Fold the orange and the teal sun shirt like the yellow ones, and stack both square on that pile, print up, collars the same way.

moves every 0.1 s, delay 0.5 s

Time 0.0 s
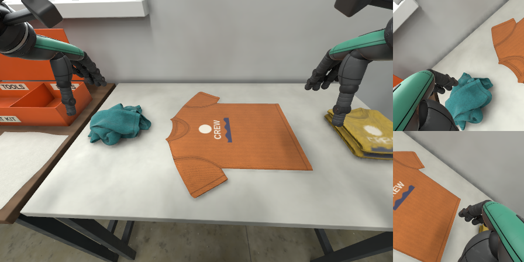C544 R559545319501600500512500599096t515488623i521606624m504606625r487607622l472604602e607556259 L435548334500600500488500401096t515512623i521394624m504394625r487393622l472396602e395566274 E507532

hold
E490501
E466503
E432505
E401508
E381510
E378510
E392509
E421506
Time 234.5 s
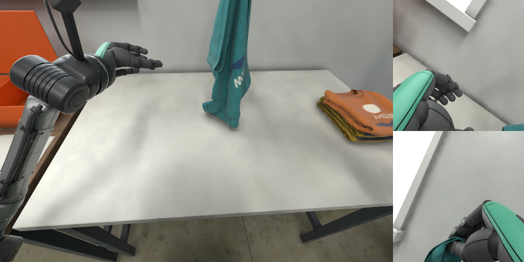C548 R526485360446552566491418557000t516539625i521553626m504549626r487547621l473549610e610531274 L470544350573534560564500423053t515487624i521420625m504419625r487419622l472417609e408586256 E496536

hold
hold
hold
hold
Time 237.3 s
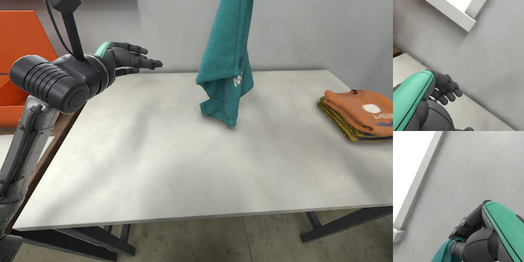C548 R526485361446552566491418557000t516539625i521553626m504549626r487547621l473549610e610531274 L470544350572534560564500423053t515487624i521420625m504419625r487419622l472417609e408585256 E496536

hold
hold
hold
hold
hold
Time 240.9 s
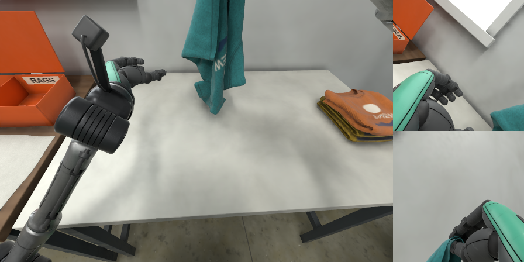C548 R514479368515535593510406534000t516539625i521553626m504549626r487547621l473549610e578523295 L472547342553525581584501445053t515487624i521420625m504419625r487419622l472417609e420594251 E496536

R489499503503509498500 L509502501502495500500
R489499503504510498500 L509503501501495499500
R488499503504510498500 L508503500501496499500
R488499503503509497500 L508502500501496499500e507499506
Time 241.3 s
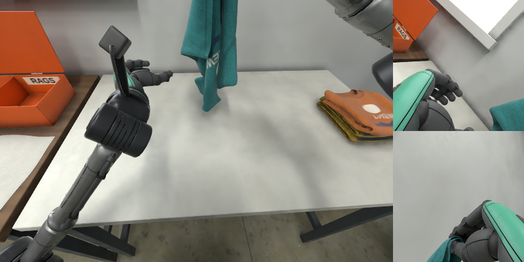C548 R510478370529529591511404527000t516539625i521553626m504549626r487547621l473549610e569521298 L476548343547523585587501451053t515487624i521420625m504419625r487419622l472417609e425595253 E496536

R488499504503509497500 L509503501501495499500e505497509
R489499504503509498500 L509503501501495499500e504496509
R489499503503509498500 L509503501502496499500e504496508
R488499503503509498500 L508502501502496499500e507498506
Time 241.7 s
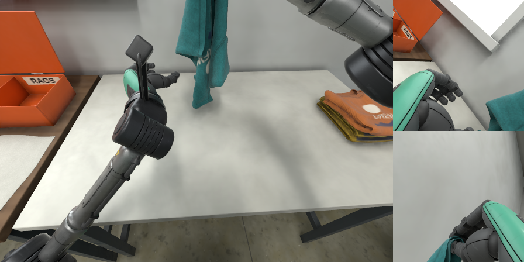C548 R505477371543524587511403521000t516539625i521553626m504549626r487547621l473549610e558519299 L479550343541521589591501458053t515487624i521420625m504419625r487419622l472417609e430595254 E496536

R489499503503509498500 L508502501501496499500e510499504
R494499502 L505501500500497500500
R498499500501501499500 L502501499500499500500
hold
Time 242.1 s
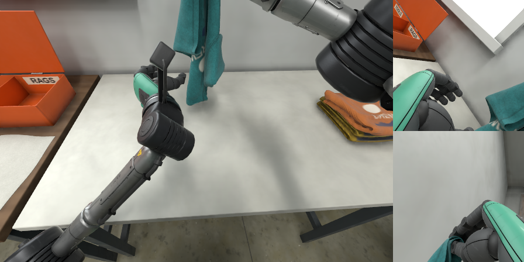C548 R501477372556518581511402515000t516539625i521553626m504549626r487547621l473549610e547517299 L483551344535519592593500464053t515487624i521420625m504419625r487419622l472417609e432594257 E496536

R500500499500500500500
hold
hold
R500499500 L499499500
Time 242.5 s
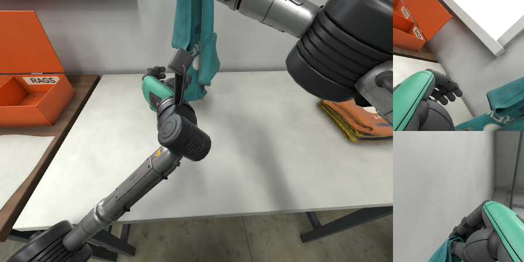C548 R498476373564514576510401510000t516539625i521553626m504549626r487547621l473549610e540516297 L485552344531518594595500469053t515487624i521420625m504419625r487419622l472417609e435593258 E496536

hold
hold
L500500500
hold
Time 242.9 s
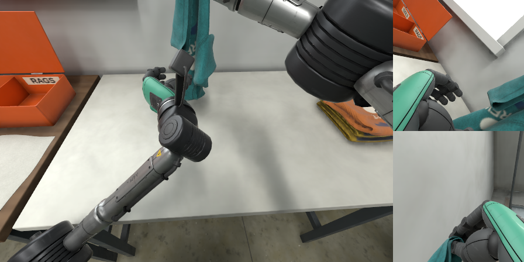C548 R498477373564514576509401510000t516539625i521553626m504549626r487547621l473549610e540516297 L485552344531517594595500469053t515487624i521420625m504419625r487419622l472417609e435594258 E496536

hold
hold
hold
hold
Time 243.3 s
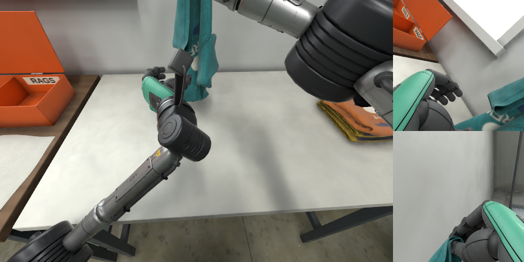C548 R498476373564514576509401510000t516539625i521553626m504549626r487547621l473549610e540516297 L485552344531517594595500469053t515487624i521420625m504419625r487419622l472417609e435594258 E496536

hold
hold
hold
hold
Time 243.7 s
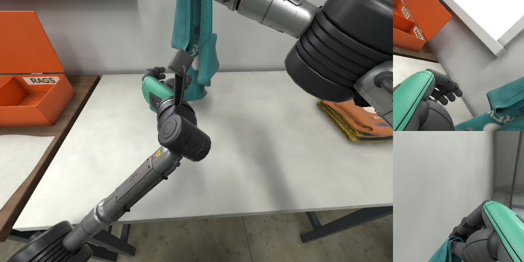C548 R498476373564514576509401510000t516539625i521553626m504549626r487547621l473549610e540516297 L485552344531517594595500469053t515487624i521420625m504419625r487419622l472417609e435594258 E496536

hold
hold
hold
hold
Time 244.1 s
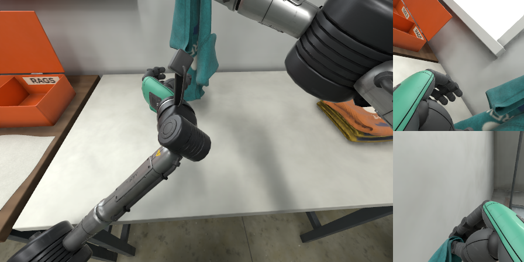C548 R498476373564514576509401510000t516539625i521553626m504549626r487547621l473549610e540516297 L485552344531517594595500469053t515487624i521420625m504419625r487419622l472417609e435594258 E496536

hold
hold
hold
hold
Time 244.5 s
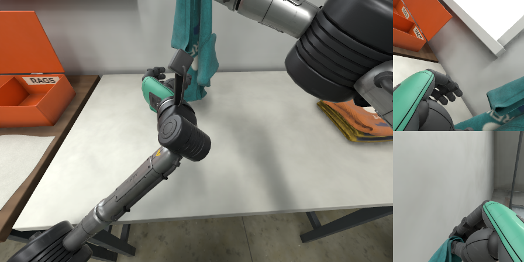C548 R498476373564514576509401510000t516539625i521553626m504549626r487547621l473549610e540516297 L485552344531517594595500469053t515487624i521420625m504419625r487419622l472417609e435594258 E496536

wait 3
L500497509500499502500t500494500i500505500m500505500r500505500l500504500
L501495518500499503500
L501495522500499504500t500494500i500505500m500505500r500505500l500504500
L501495522500499504500t500496500i500504500m500504500r500504500l500504500
L501494521500499503500t500497500i500502500m500501500e503490514
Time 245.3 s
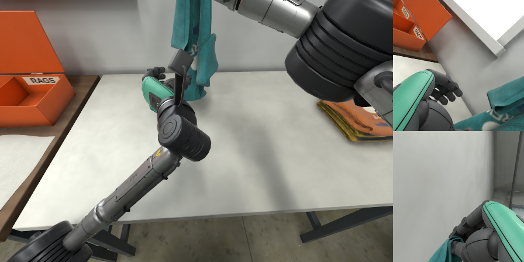C548 R498476373564514576509401510000t516539625i521553626m504549626r487547621l473549610e540516297 L485552344531517594595500469053t515487624i521420625m504419625r487419622l472417609e435594258 E496536

L501494521500499503500t500500501m500502500l501502500
L501494522501499504500t500497500i500502500
L501495522501499504500t500490498i500506499m500504499
L501495521500499504500t500499500i500501500m501500500
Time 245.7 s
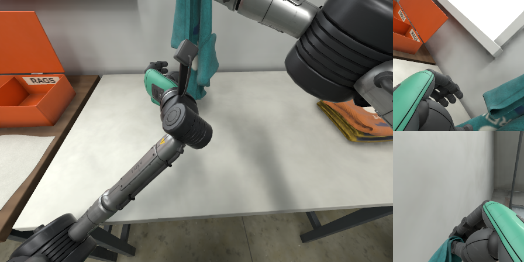C548 R498476373564514576509401510000t516539625i521553626m504549626r487547621l473549610e540516297 L485550352529519594595505470042t515482624i521425625m504425625r487424622l472422609e438591263 E496536

L500495519500499503500i500499500m500499500
L500496512500500502500
hold
Li500499500
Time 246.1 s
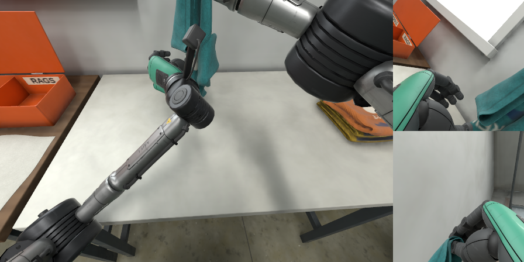C548 R498476373564514576509401510000t516539625i521553626m504549626r487547621l473549610e540516297 L486548362526520595595510472037t515479624i521427625m504427625r487426622l473424609e440586269 E496536

Lt500501500
hold
hold
hold
